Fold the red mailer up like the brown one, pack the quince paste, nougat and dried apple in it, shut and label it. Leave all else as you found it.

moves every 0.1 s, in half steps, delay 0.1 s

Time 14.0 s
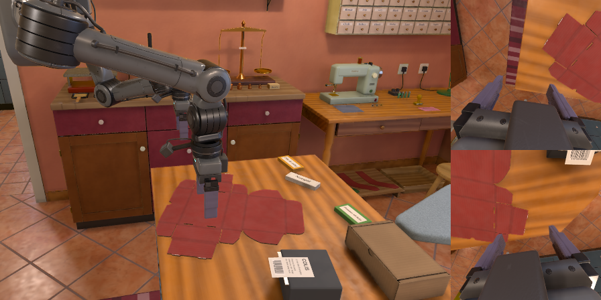C525 R489619426500600500523500403094e427521400 L461623546500600500523500403094e386597587

hold
R500496500 L500496500
R500482500e500482500 L500482500e500482500
R500466500e500464500 L500466500e500464500
R503454500e500456500 L501454498e500456500
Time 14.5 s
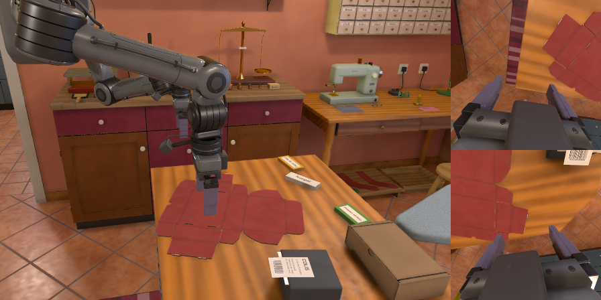C525 R488616426500600500523500403094e426520400 L461620546500600500523500403094e386596587

R500448500e498456499 L500448500e503458500
R500454500e498458499 L500454500e503460500
R500462500e500462500 L500462500e500462500
R499462502e500462500 L500462500e500462500
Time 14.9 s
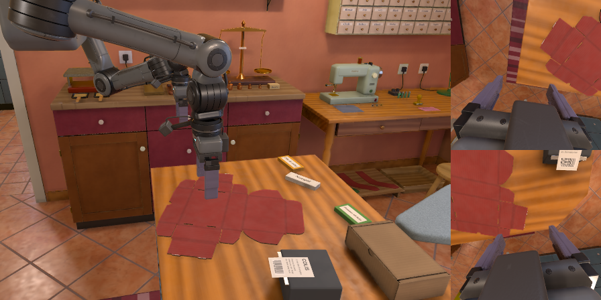C525 R489605425500600500523500403094e426510400 L461609546500600500523500403094e386586587

R500462500e500462500 L500462500e500462500
R500468500e502464501 L500468500e497462500
R500482500e503470502 L500482500e494468501
hold
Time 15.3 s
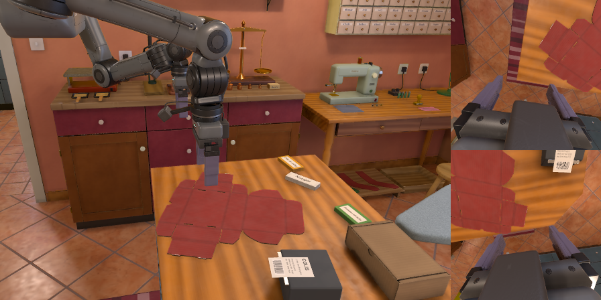C525 R489598426500600500523500403094e426501400 L461602546500600500523500403094e386578587

hold
hold
hold
hold
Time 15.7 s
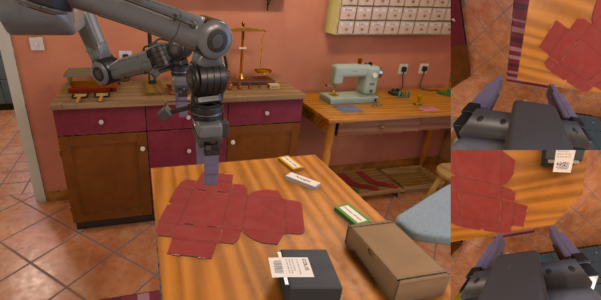C525 R489598426500600500523500403094e427500400 L461602546500600500523500403094e386576587

hold
R505502504498498499500
R515504510497496495500
R528508517495492491500
R538512526496490486500
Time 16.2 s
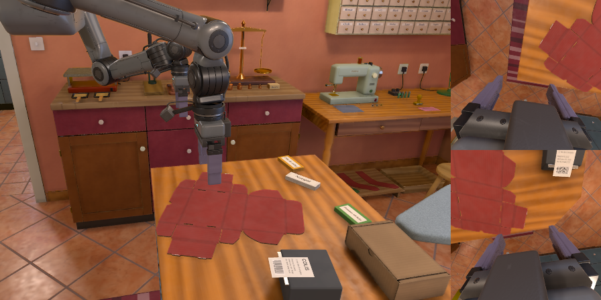C525 R491598427503600498525498403094e428500400 L461602546500600500523500403094e386576587

R548516536495488483500e522518515
R555518549493484479500e526524518
R563518566493482477500e533524523
R568516585494480472500e533530526
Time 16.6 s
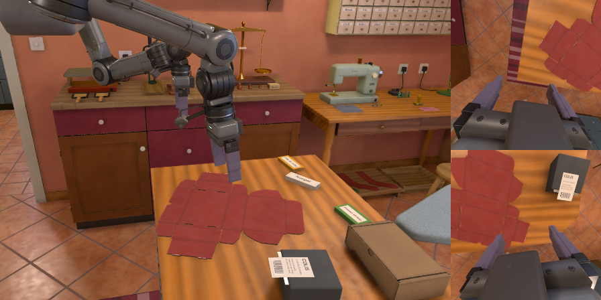C525 R502602436517598495535489407094e433503404 L461602546500600500523500403094e386576587

R570516607498476470500e535540533
R567512630502474468500e534552540
R564504654503472467500e532560543
R553496670505472465500e528568548
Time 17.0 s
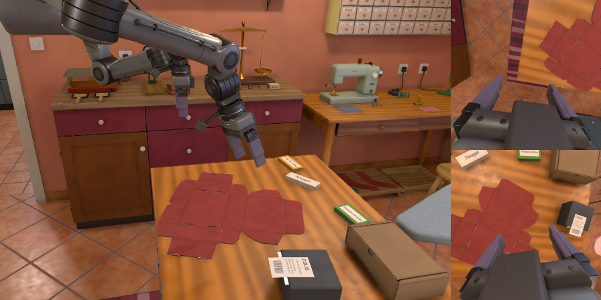C525 R518605462539592499548479415094e441512411 L461602546500600500523500403094e386576587

R542484682509474463500e520578555
R530474680512480466500e511586560
R517468667514488470500e500592564
R506464643513498474500e486598566
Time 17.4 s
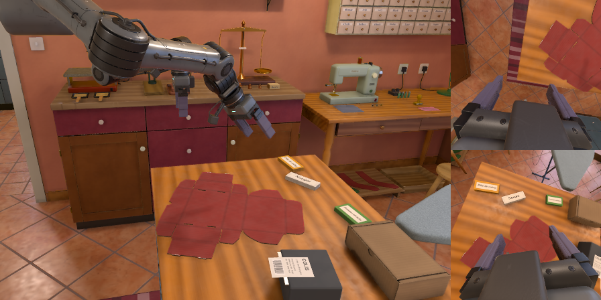C525 R527601501560579513555471422094e446529424 L461602546500600500523500403094e386576587

R497464613512508482500e472600567
R490472579512516489500e458596566
R485482547510522497500e446592564
R476496517507526508500e435588566
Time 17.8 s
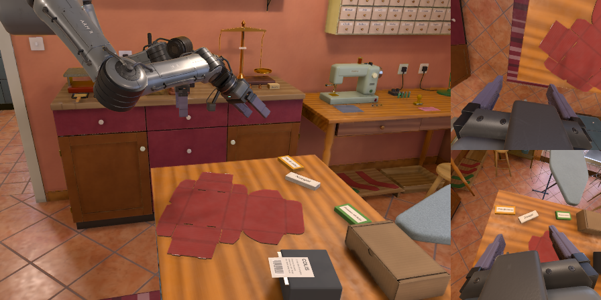C525 R526595522570570515547471417094e441551439 L461601546500600500523500403094e386576587

R472510490505528517500e428578565
R465522470504526521500e424566560
R462530457503522525500e424554554
R457538448502516527500e426544554
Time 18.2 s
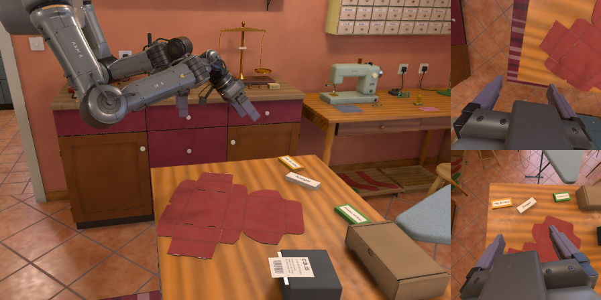C525 R520597521563578505532480407094e424569454 L461602546500600500523500403094e386576587

R454540445502512527500e429534548
R451544443502510527500
R450546444503506525500
R450544447504504524500
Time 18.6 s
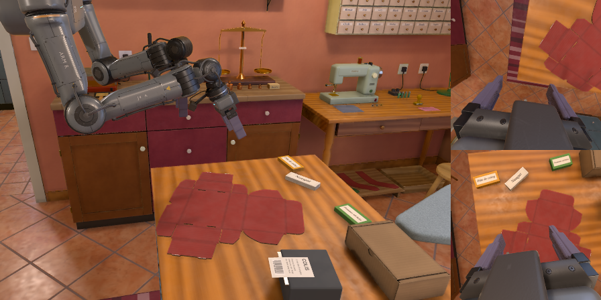C525 R508607508542591501525489404094e408577466 L461602546500600500523500403094e386576587

R446544452504504524500
R448540459504504521500
R453534465502504517500
R463526473503502512500e473504509
